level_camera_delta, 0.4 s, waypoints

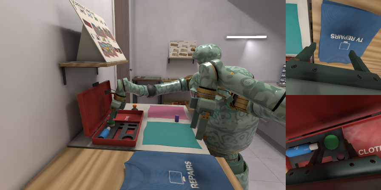R -176 362 880, -33 94 3, 14 2 99, 55. L 191 260 523, -19 98 -7, -13 -9 -99, 96. Base. Camera 427, 0 24 97, 100 -1 0

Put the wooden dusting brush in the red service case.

R544468554482552498500 L500499501 B500500500
